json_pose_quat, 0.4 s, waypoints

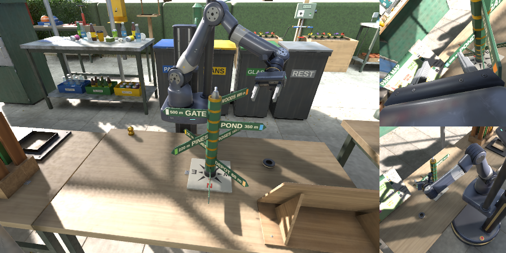R 394 395 390, 81 -32 -50, -48 -85 -23, 72. Base. Camera 1167 200 729, -84 -11 -54, -13 99 0
{"arm": {"position": [0.394, 0.395, 0.390], "rotation": [0.029, 0.821, -0.273, 0.500], "gripper": 0.072}, "base": [0.000, 0.000, 0.000]}

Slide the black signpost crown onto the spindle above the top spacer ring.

{"arm": {"position": [0.360, 0.470, 0.261], "rotation": [-0.017, 0.861, -0.115, 0.495]}}
